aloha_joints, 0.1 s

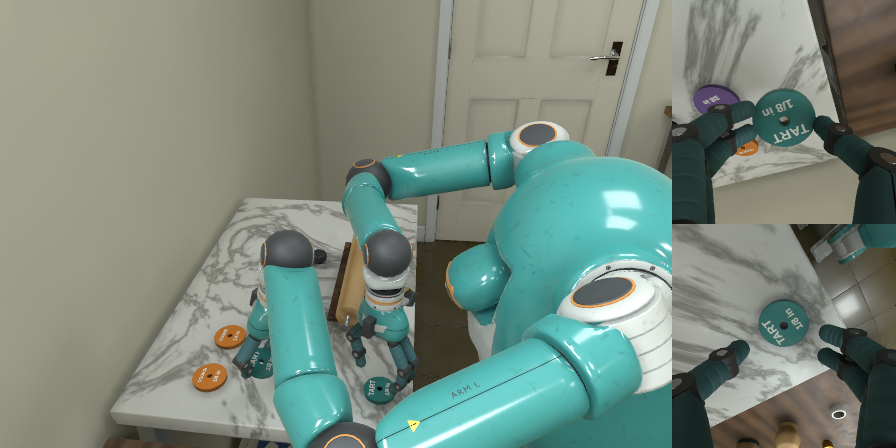R joints 86 21 -70 112 76 -94 -41, 303 69 55, 4 5 -100, -84 53 -1, 60, tips 0 -39 145, 12 38 146, -12 38 147. L joints 73 47 -50 108 -114 94 132, 494 108 101, 28 -9 -95, 45 89 5, 49, tips 0 34 145, 12 -33 146, -12 -32 146. Torso joints 478. Base. Camera 260 701 721, 15 -85 -51, -99 -15 -3
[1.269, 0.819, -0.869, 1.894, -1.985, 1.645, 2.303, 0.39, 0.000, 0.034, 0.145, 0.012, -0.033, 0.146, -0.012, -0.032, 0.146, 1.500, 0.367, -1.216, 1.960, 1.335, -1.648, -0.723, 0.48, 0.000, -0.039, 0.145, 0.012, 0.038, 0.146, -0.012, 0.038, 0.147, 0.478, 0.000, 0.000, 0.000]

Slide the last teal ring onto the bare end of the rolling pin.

[1.268, 0.819, -0.870, 1.894, -1.985, 1.645, 2.303, 0.27, 0.000, 0.025, 0.143, 0.012, -0.025, 0.145, -0.012, -0.026, 0.145, 1.463, 0.344, -1.267, 1.899, 1.317, -1.630, -0.763, 0.49, 0.000, -0.040, 0.145, 0.012, 0.039, 0.146, -0.012, 0.039, 0.147, 0.478, 0.000, 0.000, 0.000]
